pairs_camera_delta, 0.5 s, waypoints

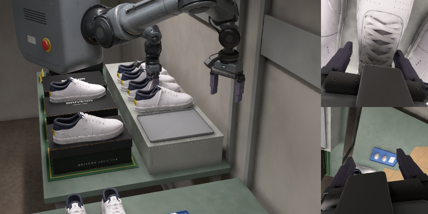R 229 -45 1468, 0 91 41, 72 28 -63, 94. L -41 -110 2183, 0 91 41, 32 39 -86, 94. Base. Camera 1004, 0 -91 -42

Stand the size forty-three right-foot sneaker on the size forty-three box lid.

R: position x=+0 y=+0 z=+0 rotation rx=+0.1 ry=+0.0 rz=+0.0 | L: position x=+0 y=+3 z=+2 rotation rx=+0.1 ry=+0.0 rz=-0.1 grip=-33 | base forward=+0 left=+0 turn_left=+0.0
